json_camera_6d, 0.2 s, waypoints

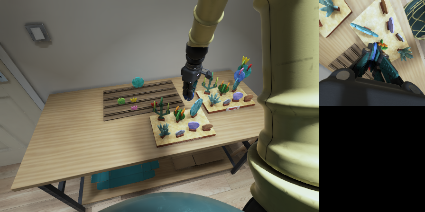R 144 -65 769, -1 70 72, -63 55 -54, 4. Base. Camera 701, 0 -70 -71
{"arm": {"position": [0.144, -0.065, 0.769], "rotation": [0.773, 0.458, -0.440, -0.635, 0.551, -0.542], "gripper": 0.004}, "base": [0.000, 0.000, 0.000]}

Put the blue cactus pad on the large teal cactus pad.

{"arm": {"position": [0.179, -0.056, 0.749], "rotation": [0.722, 0.492, -0.486, -0.692, 0.516, -0.505], "gripper": 0.000}, "base": [0.000, 0.000, 0.000]}
